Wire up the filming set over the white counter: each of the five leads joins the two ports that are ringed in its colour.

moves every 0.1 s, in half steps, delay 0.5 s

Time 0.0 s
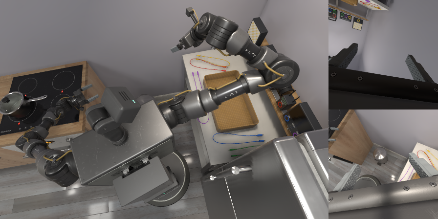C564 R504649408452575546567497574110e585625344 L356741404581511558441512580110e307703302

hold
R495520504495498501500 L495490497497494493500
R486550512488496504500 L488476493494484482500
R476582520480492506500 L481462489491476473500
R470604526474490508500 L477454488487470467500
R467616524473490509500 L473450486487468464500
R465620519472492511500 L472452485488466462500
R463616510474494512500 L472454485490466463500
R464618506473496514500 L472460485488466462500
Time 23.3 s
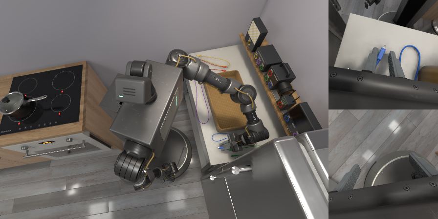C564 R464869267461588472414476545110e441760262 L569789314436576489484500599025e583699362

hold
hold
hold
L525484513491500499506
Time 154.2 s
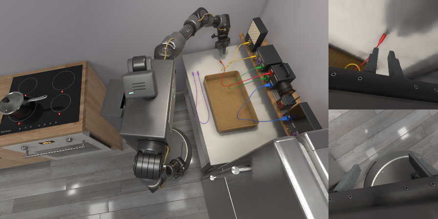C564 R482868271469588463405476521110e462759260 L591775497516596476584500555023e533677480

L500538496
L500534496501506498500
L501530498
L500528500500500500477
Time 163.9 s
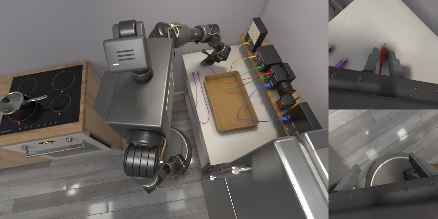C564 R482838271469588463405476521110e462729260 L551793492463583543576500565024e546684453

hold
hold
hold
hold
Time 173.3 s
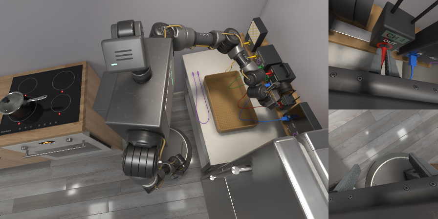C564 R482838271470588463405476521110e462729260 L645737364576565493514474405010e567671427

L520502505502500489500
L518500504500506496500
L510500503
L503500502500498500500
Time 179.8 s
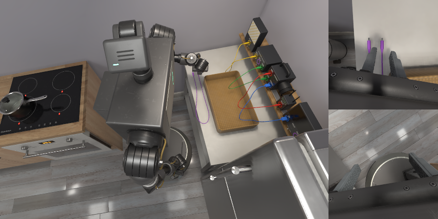C564 R482838271470588463405476521110e462729260 L541776462504587549600500492030e466714450

L500532504
L501528503
L502518501
hold
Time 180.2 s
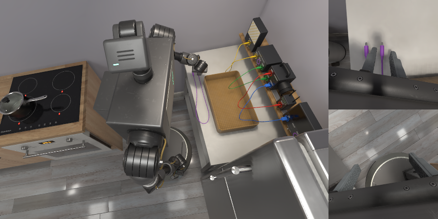C564 R482838271469588463405476521110e462729260 L542787468504587549600500491030e469711456

L500502500500500500471
hold
L499502502500500500500
hold
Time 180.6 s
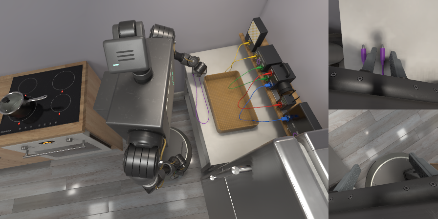C564 R482838271470588463405476521110e462729260 L542794470504587549599501490030e473710458

hold
hold
L497502501
hold
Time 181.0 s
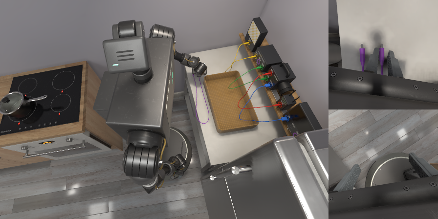C564 R482838271469588463405476521110e462729260 L543794470505587549599500490013e474710458

hold
L498470499
L500438496498502499500
L512408488498512492500
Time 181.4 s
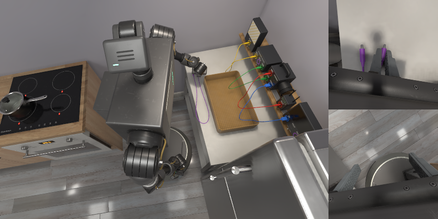C564 R482838271469588463405476521110e462729260 L542794470505587549599500490009e473710458

L524402475496524484500
L538414465494538475500e462468528
L549432455490548470500e474442562
L553442451488552469500e489424580
L557442445486554468500
L561438446488554469500
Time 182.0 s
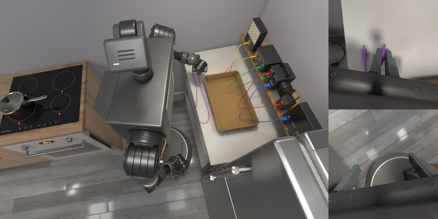C564 R482838271469588463405476521110e462729260 L544782468510587547599497485009e465710456

L570430447491556469500e509446547
L583422452492556471500
L590420459496554476500
L596422469496550484500
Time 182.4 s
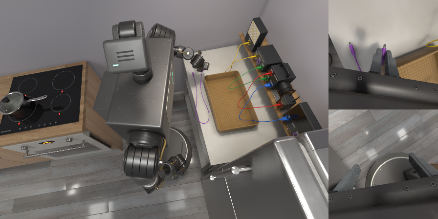C564 R482838271469588463405476521110e462729260 L551770461536586537590480461009e462701465

L597422475498546487500
L599426483500540496500
L598430489502536501500
L599432499503532507500
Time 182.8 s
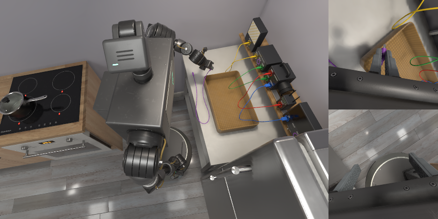C564 R482838271470588463405476521110e462729260 L567755450563577510560459431009e467688477

L599434506505528510500
L596438512506524513500
L593440512505520515500
L585444510506518513500
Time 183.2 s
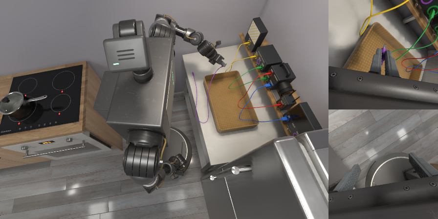C564 R482838271470588463405476521110e462729260 L586740446569572490535456417009e485679484

L569454507505516510500
L543470503503510507500
L518486501
hold
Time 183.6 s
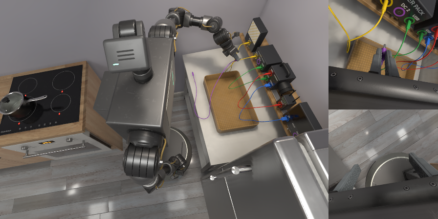C564 R482838271469588463405476521110e462729260 L602730447562576481523460411009e502675484

hold
hold
hold
L512522491
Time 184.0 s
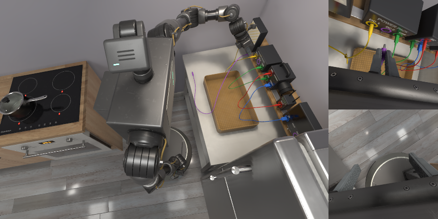C564 R483838271469588463405476521110e462729260 L616721448554581477516464408009e521673479

L525546485500502500500
L537566478
L543568479
L539560482
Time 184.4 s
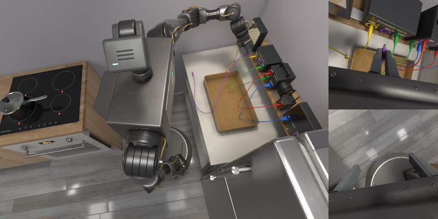C564 R482838271470588463405476521110e462729260 L616721448554581477516464408009e521673479

L533542487
L526520495
L523506500
L520500503
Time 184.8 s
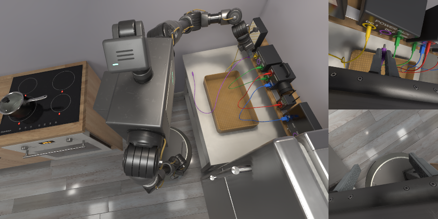C564 R482838271470588463405476521110e462729260 L621728446553581477515464408009e525677475

L517500503
L517500503
L520498503
L526500504
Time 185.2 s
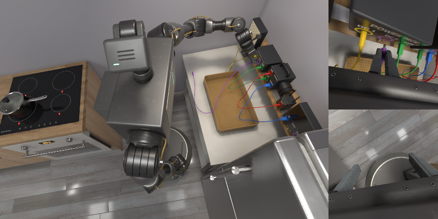C564 R482838271469588463405476521110e462729260 L628737443553581477515464408009e531681468

L530500504
L527500505501498503500
L524498503500496504500
L524500503502494497500
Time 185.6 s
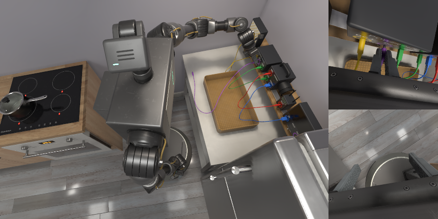C564 R482838271470588463405476521110e462729260 L631737444553582477515464408009e534681466

L524500503501492487500
L524500503501498487500
L521500504500504493500
L515500502
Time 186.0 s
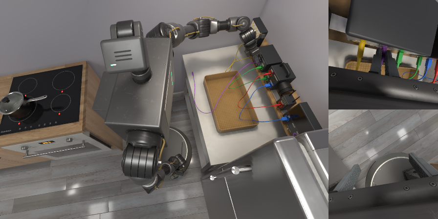C564 R482838271470588463405476521110e462729260 L632737444550583477516465408009e538679464

L507500500500498496500
L505498499
L505498499
hold
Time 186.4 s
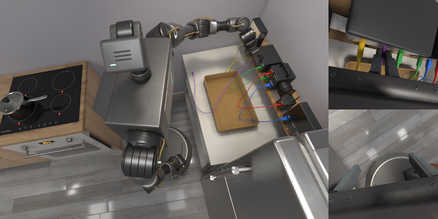C564 R482838271470588463405476521110e462729260 L632737444553582478516465408009e536681465

hold
L502498497
L499500497
L498500496498500499500
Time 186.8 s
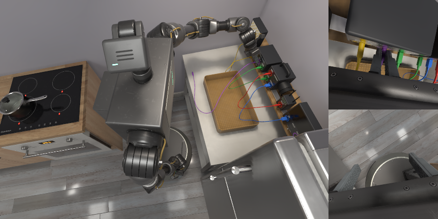C564 R482838271470588463405476521110e462729260 L632737444553582478515465407009e535681466

hold
hold
L499500497500500500513
L501500498
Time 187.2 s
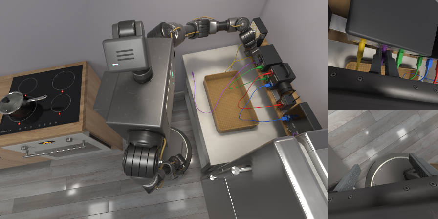C564 R482838271469588463405476521110e462729260 L632737444553582478515465408009e535681466

hold
L498496499
L486482503
L470466507
L448456508
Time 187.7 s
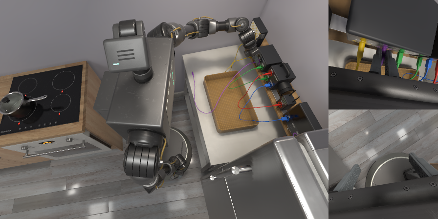C564 R482838271469588463405476521110e462729260 L632737444554581478516465408010e534681466

L433456506
L430462504
L438472502
L461484499
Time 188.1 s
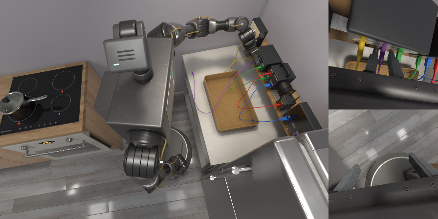C564 R483838271469588463405476521110e462729260 L631735445554581478515465408022e533681467

hold
hold
hold
hold
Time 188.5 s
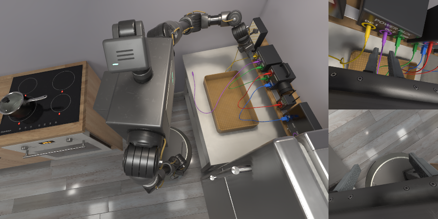C564 R482838271470588463405476521110e462729260 L617727446554581478516465408022e521677477

hold
L499498502
hold
hold
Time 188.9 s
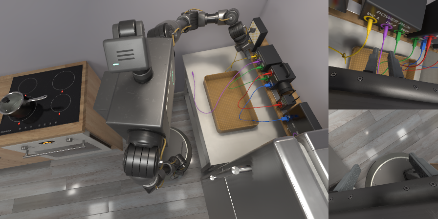C564 R482838271469588463405476521110e462729260 L615726446554581478515465408022e520676478

hold
L473516507502492501505
L444532515506484501500
L417548522508476502500
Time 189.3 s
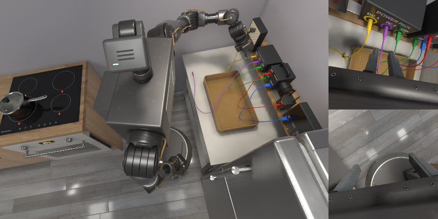C564 R482838271470588463405476521110e462729260 L615726446554581478515464408022e520676478

L404554523509472501500
L398558525511468502500e419486530
L398560525511468502500e425482527
L399560523510468503500
L397560524510468503500
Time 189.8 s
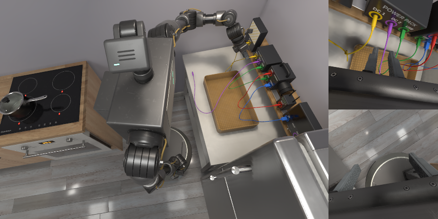C564 R483838271469588463405476521110e462729260 L609730448554582483522467408027e511676481

L398558525511466502500
L397560524512462503500
L395564523513458506500
L396562521513454506500
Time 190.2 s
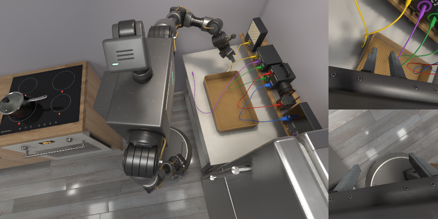C564 R482838271470588463405476521110e462729260 L591740452555583498539473412027e500674485

L395564518513450506500
L397564515514446508500e453554466
L405558510514444508500e460562457
L418552504511442509500e462576447
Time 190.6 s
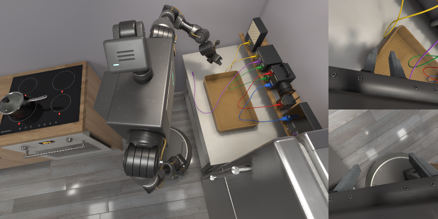C564 R482838271469588463405476521110e462729260 L571752457552584517559479422027e487674487

L431546498510442511500e458590427
L445538495508442510500e467588419
L454532491506448509500e479574426
L467522492506460506500e494552445
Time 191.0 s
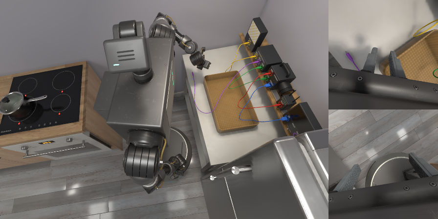C564 R482838271469588463405476521110e462729260 L551764460539584539582488444027e476683482

L482514496504476505500
L494506499
hold
hold
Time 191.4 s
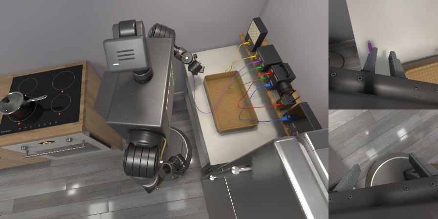C564 R482838271469588463405476521110e462729260 L537773461514582555598497480027e468699469

hold
L499522518
L495546535
L495558544500502500500
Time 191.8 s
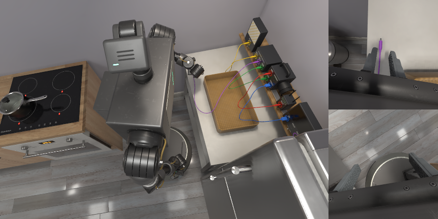C564 R482838271469588463405476521110e462729260 L532777460501581559600500499027e467706461

L496556537
L499546525
L499538513
L499532506
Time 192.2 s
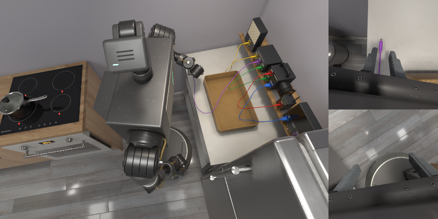C564 R482838271470588463405476521110e462729260 L532779461501581559600500499027e467706462

L500528504
L501518503
hold
hold
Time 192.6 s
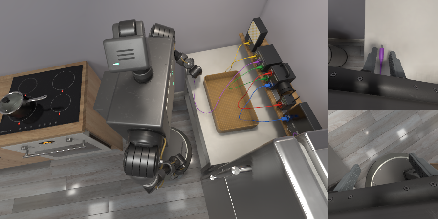C564 R482838271469588463405476521110e462729260 L531789468501581559600500498027e472703465

L500500500500500500473
hold
hold
hold
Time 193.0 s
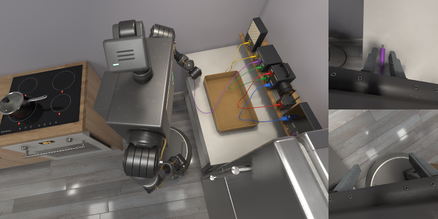C564 R482838271470588463405476521110e462729260 L531794469501581559600500498027e475704465

hold
hold
L498468499
L501436494498502499500
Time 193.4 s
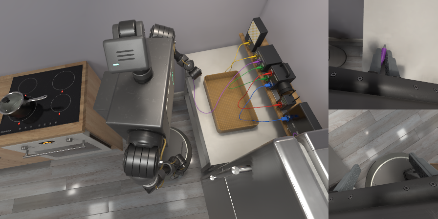C564 R482838271469588463405476521110e462729260 L531794469501581559600500498010e475704465

L515412476498506496500
L528412454496512495500
L546426428494518491500
L559442410493524489500
L566454400491526488500e541514494
L566458400489526487500e542520485
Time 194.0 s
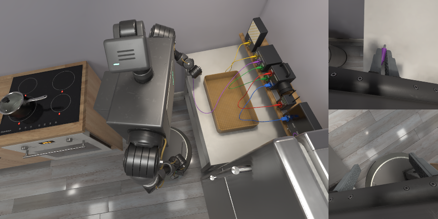C564 R483838271469588463405476521110e462729260 L531786468502581558600500497009e469703465

L563458396488526488500e541526478
L562456395489528487500e548522478
L562458395488528488500e550526472
L565458397489528487500e550526467
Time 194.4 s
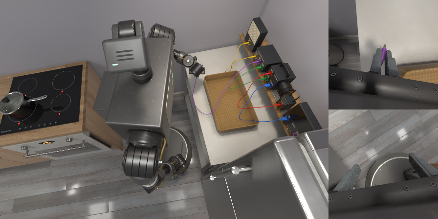C564 R482838271470588463405476521110e462729260 L540773454515583554598493484009e472704464

L564458398488526488500e552530461
L564456398489526487500e554528458
L563458396491526488500e556528454
L566456395491528488500e560524452
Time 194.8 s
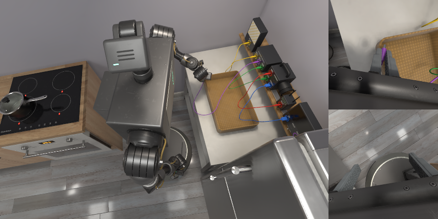C564 R482838271469588463405476521110e462729260 L553764434531584544593483467009e481709460

L565458397490526489500e559522449
L567458398489526487500e558518446
L567460398491526488500e563514447
L568458399491526488500e565508446
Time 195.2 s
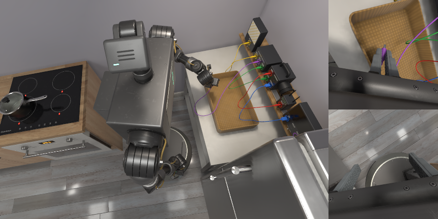C564 R483838271470588463405476521110e462729260 L566756414545584531584473453009e492715452

L568460399491526488500e565504446
L570458400491526488500e571498449
L569460402493526489500e571492452
L570460400493526489500e576484452
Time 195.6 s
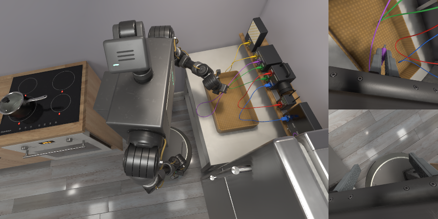C564 R482838271469588463405476521110e462729260 L577749396554582519574465442009e500718444

L570460400493526489500e579478454
L572462401493526489500e576474455
L574464405494526491500e574472451
L578468407495526492500e573466449
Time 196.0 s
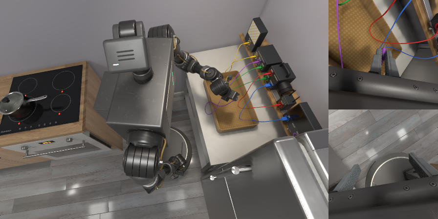C564 R482838271469588463405476521110e462729260 L590741376563577505559456433009e514719433

L581468409497526493500e572462443
L582472412500526496500e569458441
L587472415500524496500e569452437
L585476418501524498500e566446437
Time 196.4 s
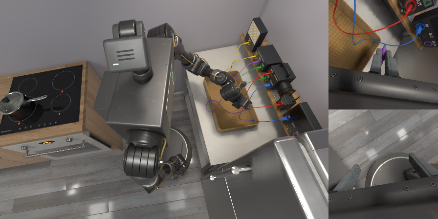C564 R483838271470588463405476521110e462729260 L606732355569572488541448425009e533713422

L573480430501520498500
L559484445501518498500
L536490468
hold
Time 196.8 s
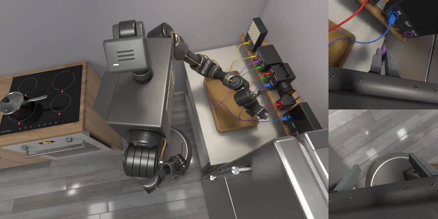C564 R482838271469588463405476521110e462729260 L622726337568569476526446420009e547705410

hold
hold
hold
hold
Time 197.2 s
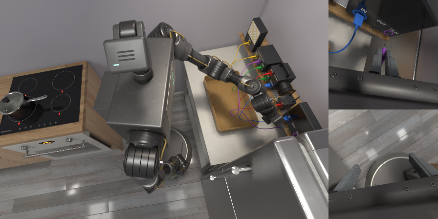C564 R482838271469588463405476521110e462729260 L635723325566568468515447417009e555697402

hold
hold
hold
hold
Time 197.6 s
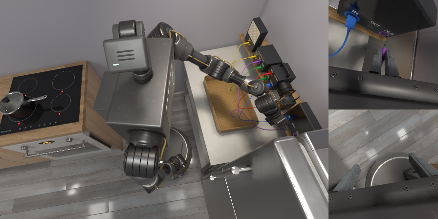C564 R482838271470588463405476521110e462729260 L637722323565568467514447417009e556696401

hold
hold
hold
hold
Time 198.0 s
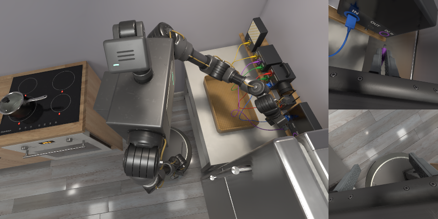C564 R482838271469588463405476521110e462729260 L637722323565568467514447417009e556696401

hold
L513520489
L528542477
L541560467
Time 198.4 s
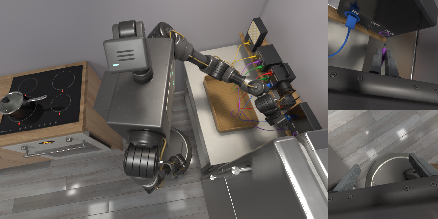C564 R482838271469588463405476521110e462729260 L637722323565568467514447417009e556696401

L546562467
L542552474
L535538484
L527518493
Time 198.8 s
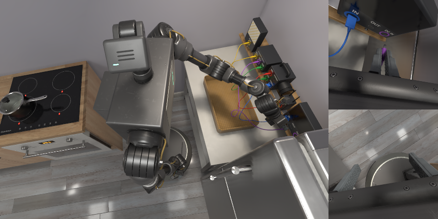C564 R482838271470588463405476521110e462729260 L638725322565568467514447417009e557695399

L523506500
L518502504
L517500503
L517500503
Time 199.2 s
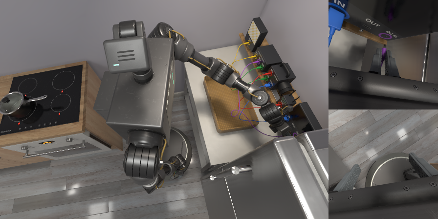C564 R483838271469588463405476521110e462729260 L647736316565568467514447417010e559692390

L520498503
L526498504
L530500504500500500500
L529498506500500504500
